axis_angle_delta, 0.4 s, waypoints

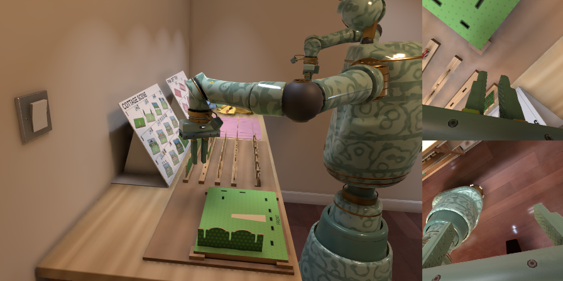R 283 -384 231, -1 0 -100, 0 -100 0, 110. L 490 441 113, 0 0 -100, 73 69 0, 17. Base. Camera 143 1210 461, 35 -88 -32, -92 -39 3

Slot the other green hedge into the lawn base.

right position: 0.0 0.0 0.0
left position: 8.3 -10.6 -2.5; rotation: 0.01 0.00 -1.00 26.5
base: 0.0 0.0 0.0
